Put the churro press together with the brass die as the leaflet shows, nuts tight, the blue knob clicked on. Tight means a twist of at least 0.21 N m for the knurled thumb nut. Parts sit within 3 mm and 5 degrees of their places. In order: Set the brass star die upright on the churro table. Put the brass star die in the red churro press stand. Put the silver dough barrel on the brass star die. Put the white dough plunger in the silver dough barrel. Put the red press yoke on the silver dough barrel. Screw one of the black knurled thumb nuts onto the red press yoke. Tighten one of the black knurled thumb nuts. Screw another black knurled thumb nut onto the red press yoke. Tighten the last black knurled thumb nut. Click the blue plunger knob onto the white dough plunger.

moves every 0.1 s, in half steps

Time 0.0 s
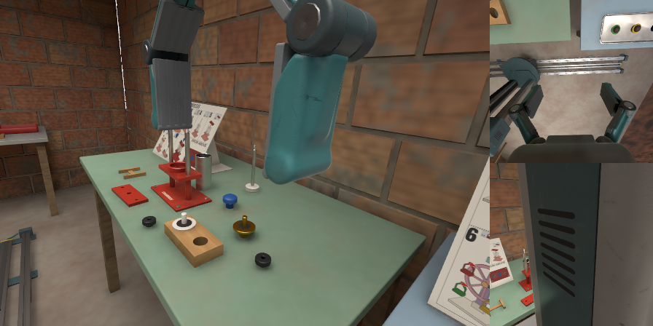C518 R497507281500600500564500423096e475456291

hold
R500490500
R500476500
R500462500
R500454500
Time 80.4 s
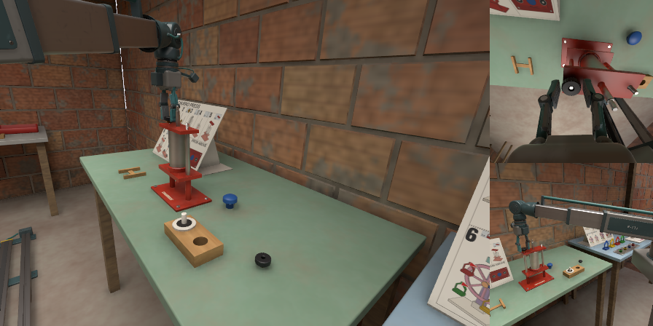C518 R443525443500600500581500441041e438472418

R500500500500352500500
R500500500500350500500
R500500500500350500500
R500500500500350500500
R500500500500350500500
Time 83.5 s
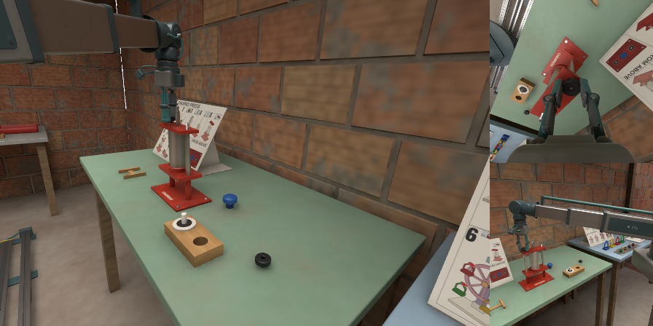C518 R442526443500600500528500596029e438472418

R500500500500650500500
R500502500500650500500
R500502500500650500500
R501502497500650500500
R499502498500650500500
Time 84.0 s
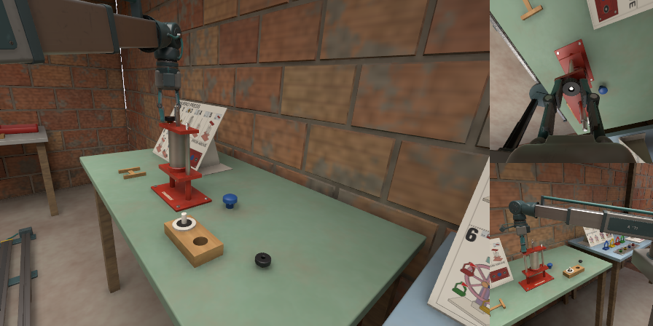C518 R443526443500600500594500534029e438472418

R499502498500650500500
R499502498500648500500
R499502498500648500500
R499502498500650500500
R499502498500650500500
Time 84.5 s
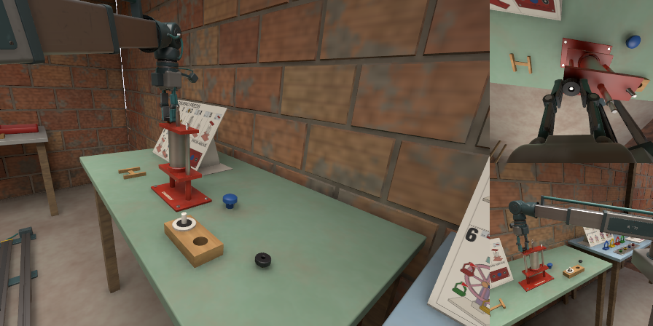C518 R443526443500600500577500437029e438472418

R499502498500650500500
R499502498500650500500
R499502498500650500500
R499502498500650500500
R499502498500650500500
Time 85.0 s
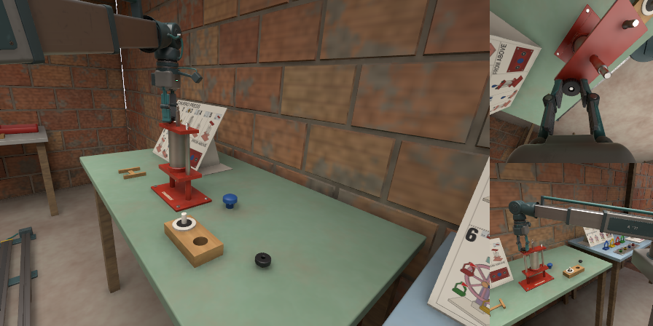C518 R443526443500600500474500404029e438472419

R497502499500650500500
R497502499500650500500
R498502501502648499500
R498502501502642499500
R500502500502604499500
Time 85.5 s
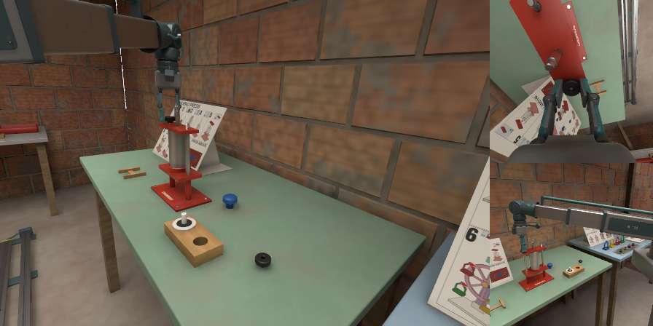C518 R443526443500600500404500473029e438472419

hold
hold
hold
hold
hold
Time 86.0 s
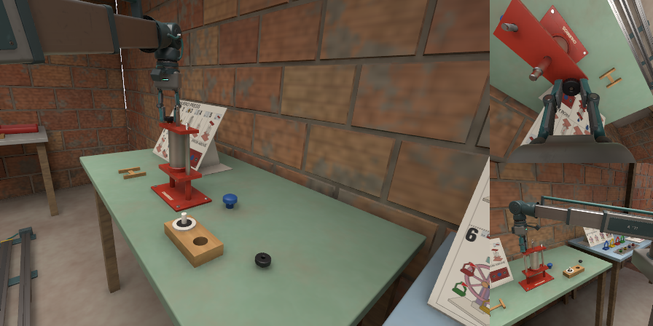C518 R443526443500600500400500499029e438472418

R498502501500496500511
R500502500500484500500
R500502500500446500500
R500500500500404500500
R500498500500372500500
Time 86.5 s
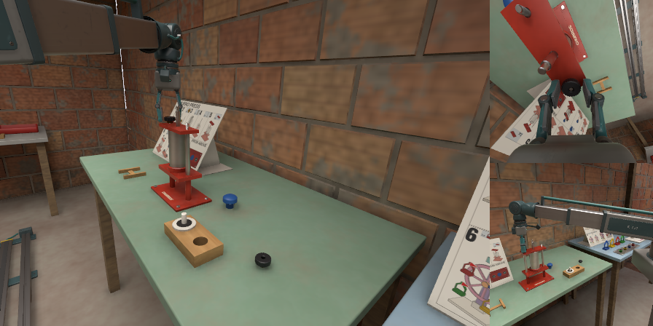C518 R443526443500600500406500467041e438473418

R500498500500358500500
R500500500500354500500
R500500500500352500500
R500500500500350500500
R500500500500350500500
